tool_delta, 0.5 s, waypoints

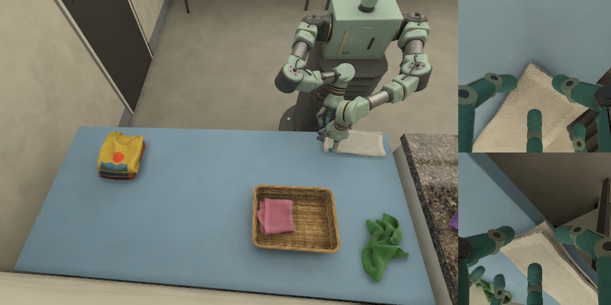R 410 991 707, -14 86 -49, 97 23 12, 50, tips 0 -33 147, 28 16 147, -28 17 147. L 391 968 584, 1 100 5, -82 -2 57, 44, tips 0 30 147, 26 -15 147, -26 -15 147. Base. Camera 1835, -6 87 49, 100 7 0

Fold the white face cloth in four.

R506510534500500500499t500500500i500500500m500500500 L494495537499500500500i500500500m500500500
